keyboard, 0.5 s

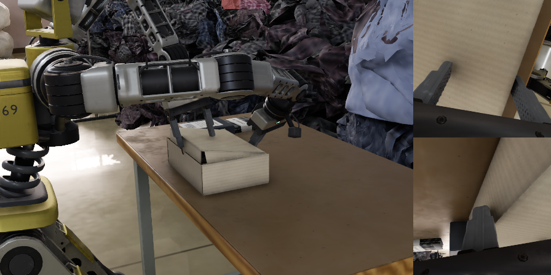R 105 415 1312, -43 81 39, -66 1 -75, 0. L -42 380 1281, 23 97 -8, -90 18 -40, 79. Base. Camera 483, -1 29 96, 100 4 0

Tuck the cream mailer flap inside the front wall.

L> a2 f1 s2 k2 j4 x1
